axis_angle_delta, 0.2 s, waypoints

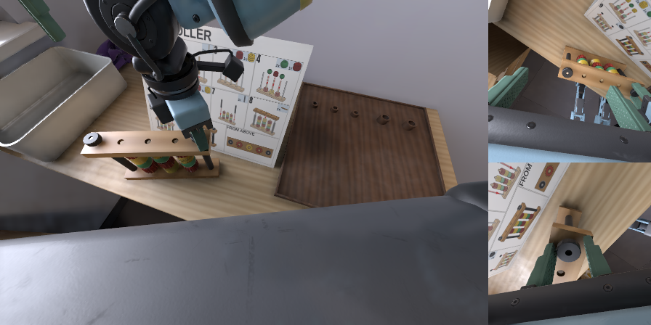R 414 69 926, -1 0 -100, -92 -40 1, 39. L 498 295 1085, -9 0 -100, 0 -100 0, 110. Base. Head -6 63. Camera 203 -6 1203, 45 -4 -89, -10 -100 0

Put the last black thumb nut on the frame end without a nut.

right position: 0.1 0.0 0.2; rotation: 0.00 0.00 1.00 21.0
left position: 0.0 0.0 0.0; rotation: 0.21 -0.92 0.34 0.1
base: 0.0 -0.1 0.0
